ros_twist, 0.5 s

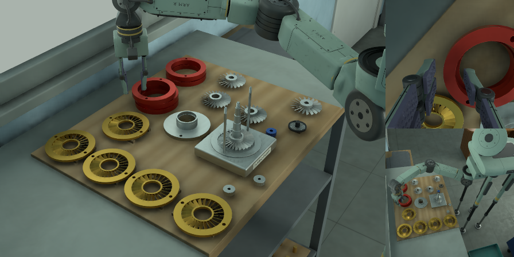R 852 55 72, 0 0 -100, -71 -71 0, 36. Base. Camera 23 911 780, 48 -65 -59, -81 -59 -1

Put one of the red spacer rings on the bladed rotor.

twist: {linear: {x: 0.000, y: 0.000, z: -0.013}, angular: {x: 0.00, y: 0.00, z: 0.00}}
gripper: {position: 0.000}
cmd_vel: {linear: {x: 0.000, y: 0.000}, angular: {z: 0.000}}
